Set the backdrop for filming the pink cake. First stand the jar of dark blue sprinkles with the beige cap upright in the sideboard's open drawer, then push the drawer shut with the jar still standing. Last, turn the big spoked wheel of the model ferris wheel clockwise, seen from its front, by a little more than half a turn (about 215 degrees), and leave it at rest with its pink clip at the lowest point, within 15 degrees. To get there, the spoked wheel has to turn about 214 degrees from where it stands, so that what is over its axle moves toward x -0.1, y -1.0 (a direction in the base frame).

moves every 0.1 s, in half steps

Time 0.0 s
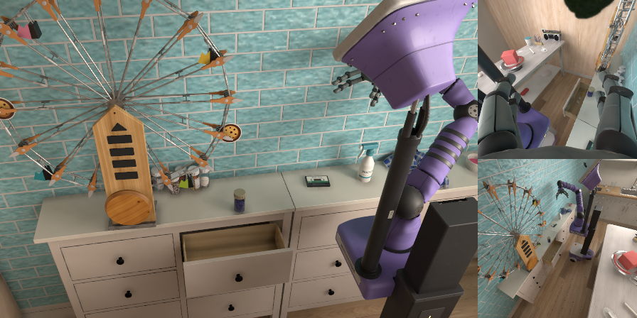C538 R596674567432535435434509574126t518426647i518574647m482574647r482426647e696690559

hold
R498500499
R494498494501504498500
R485494487504508495500
R475490479507512492500e493474475
R464490474510516488500e490468465
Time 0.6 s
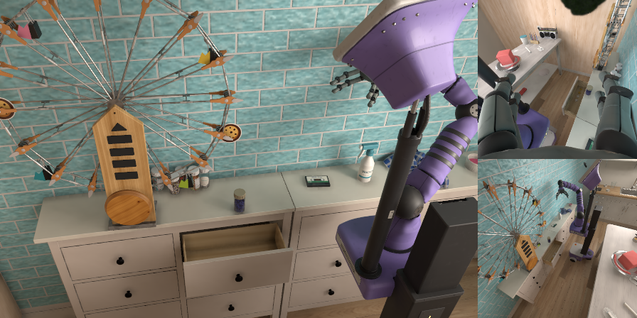C538 R593673564430539440438509578126t518426647i518574647m482574647r482426647e695686556

R453490470511522487500e484460453
R438494464511526485500e476452442
R427502460514530483500e470446436
R416510461514532481500e460444428
R407522464514534481500e448444427
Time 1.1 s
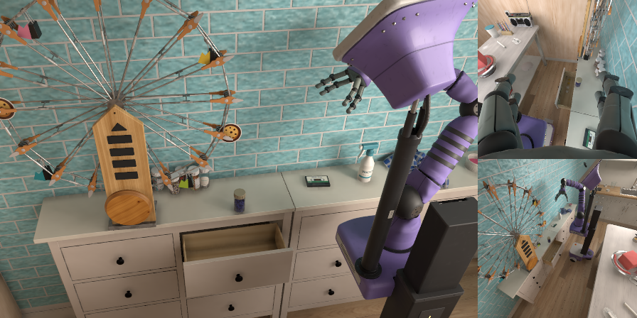C538 R575674556426557464461507592126t518426647i518574647m482574647r482426647e687672540

R397536467516534482500
R393552472516534482500
R391570480514534483500
R390586488512534483500
R396602496511532485500
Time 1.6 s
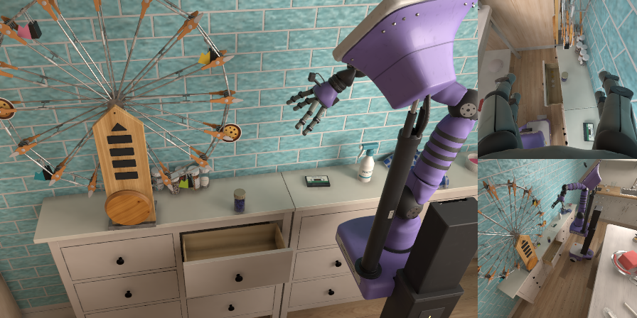C538 R545691550431572497493498600126t518426647i518574647m482574647r482426647e664659522

R403614503509528486500e395480460
R414624506506526487500e390486469
R426632510504524489500e394494483
R438634510501520490500
R453630510499518491500
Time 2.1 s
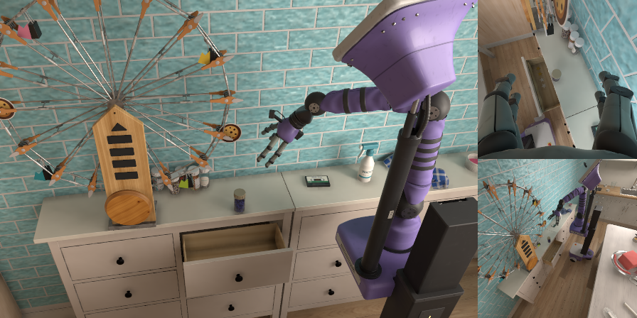C538 R523726553443581515516493598126t518426647i518574647m482574647r482426647e635656516

R464622507496516492500
R473612504494512494500e425514518
R480600502493510496500e438516524
R491586503492510498500e449516522
R494568498494508498500e461514517
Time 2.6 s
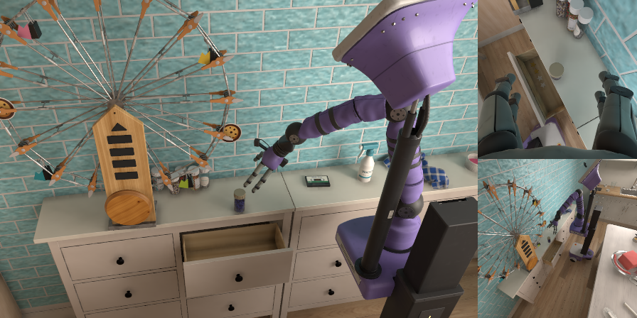C538 R516756555450585516528498596126t518426647i518574647m482574647r482426647e615660521

R497550497496506499500
R498530499496502499500
R501514498498500499500
hold
hold
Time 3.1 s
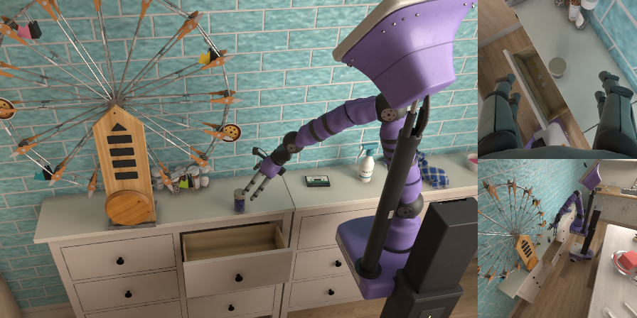C538 R515764554451586516530500595126t518426647i518574647m482574647r482426647e611662523

hold
R491516503t500506500i500495500m500495500r500505500
R481534507t500511500i500489500m500489500r500511500
R477546507t500511500i500489500m500489500r500511500
R476546509t500509500i500489500m500489500r500511500
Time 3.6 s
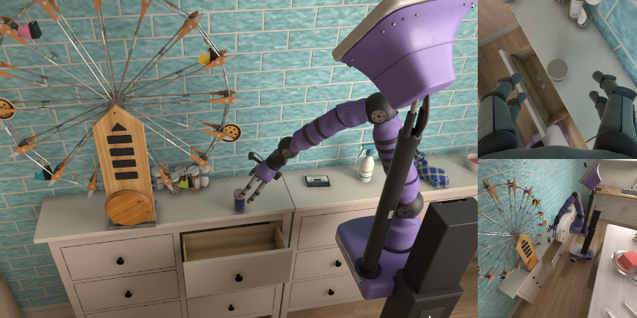C538 R511772555451586516530500595109t518437647i518563647m482563647r482437647e605665525

R476546509t500507500i500489500m500489500r500511500
R476546509t500505500i500489500m500489500r500511500
R479540506t500505500i500489500m500489500r500511500
R482532505500500500500t500506500i500489500m500489500r500511500
R484528505t500507500i500489500m500489500r500511500
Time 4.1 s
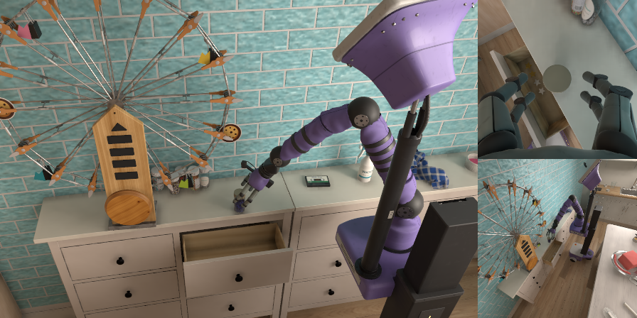C538 R505783558451586516530500595083t518447647i518546647m482546647r482454647e594671529

R486524504t500508500i500496500m500496500r500504500
R488520505t500509500i500496500m500496500r500504500
R489518503t500509500i500496500m500496500r500504500
R491518503t500498500i500497500m500497500r500503500
R492514504t500504499i500487498m500487498r500513498
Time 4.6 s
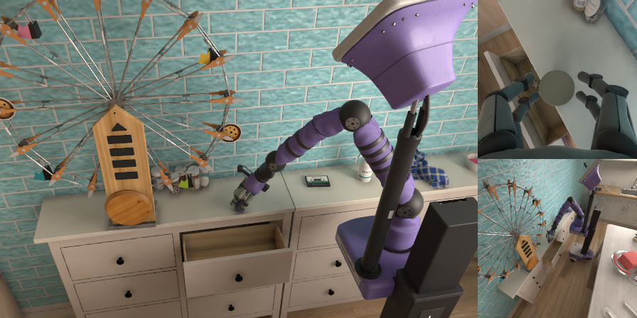C538 R502789559451586516530500595068t518455647i518540647m482540647r482460647e589675530

R496508501i500499500m500499500r500501500
Rt500508499i500493499m500493499r500507499
Rt500502500i500505500m500505500r500495500
Rt500502500i500497500m500497500r500503500
R500498494500500500500t500506500i500493500m500493500r500507500
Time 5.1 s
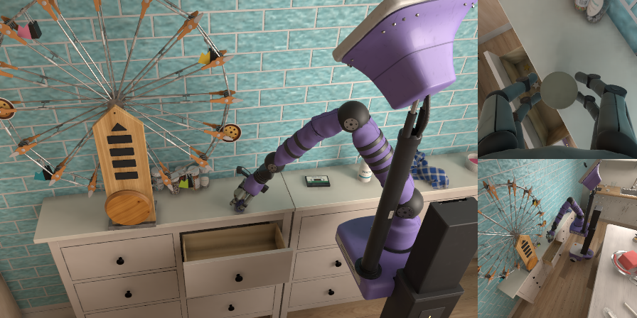C538 R502789558451586515530500595057t518462646i518535646m482535646r482465646e587676531

R502500501t500512500i500488500m500488500r500512500
R502500507t500512500i500488500m500488500r500512500
R502498507t500511500i500489500m500489500r500511500
Rt500510500i500496500m500496500r500501500
Rt500504500i500496500m500501500r500498500
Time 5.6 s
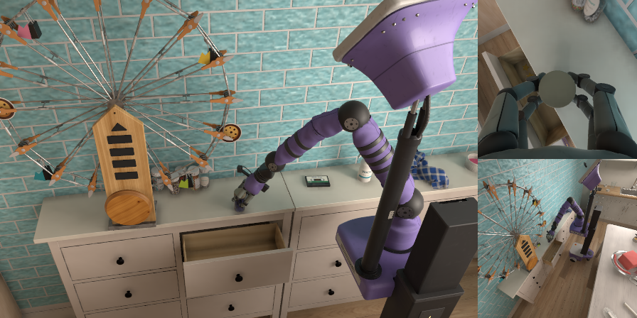C538 R502789559451586516531500595026t518479646i518521646m482524647r482475647e588676531

R499500497t500504500
R499500496t500503499i500493498m500491497r500509498
R499500497t500509497i500485495m500481494r500519495
R499500497t500511496i500483494m500478493r500520494
Ri500484494m500481494
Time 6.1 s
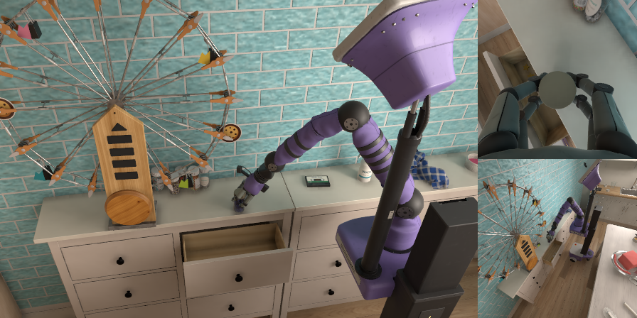C538 R502789559451586515530500595021t519481646i518518646m482522646r482478646e588676531

Rm500481493
Rt500510496i500484494r500518494
Rm500480493r500519493
R500496500t500511496i500483493m500479493
R503478497m500479492r500520493
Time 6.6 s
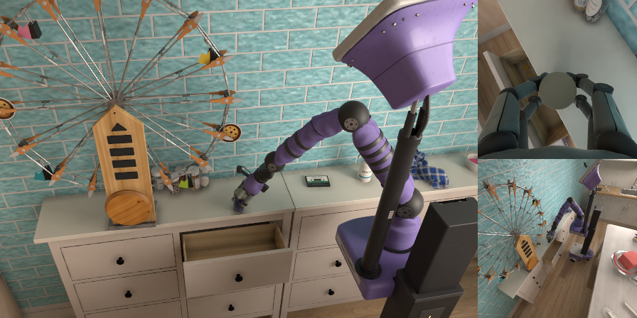C538 R502789559451586515530500595020t519481645i518518646m482521646r482478646e588676531

R505456491i500482493m500479492
R511440478500502500500t499511496r500521493
R519438466t499512496i500480492m500477491r500522492
R531462443499506497500t499514494i500478490m500475489r500524490
R539496424499508497500
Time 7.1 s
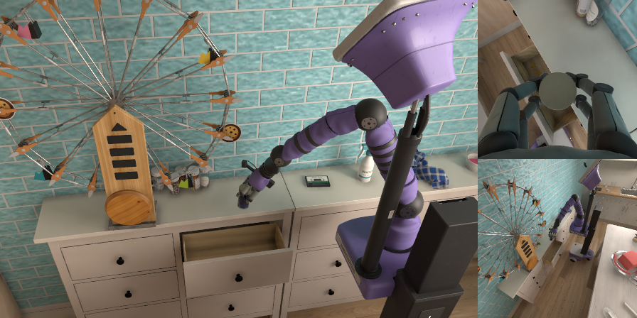C538 R507777548452586516533500594019t518482645i518517646m482521646r482479646e597668521

R539518418499508496500
R538526428499508496500t500513495
R529522448499506497500
R516512469501504498500
R507506485
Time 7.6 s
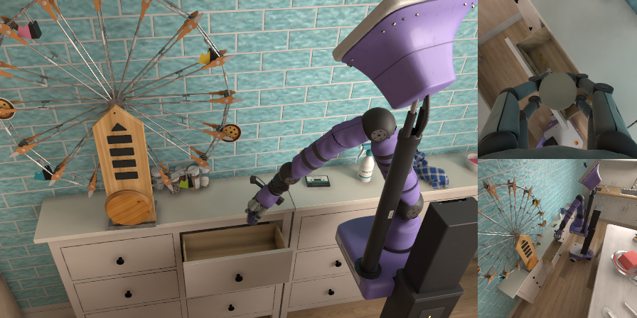C538 R515782534455587519538500592019t519482645i518517645m482521646r482479646e599667507

R502502494
hold
hold
R503520499
R503544499
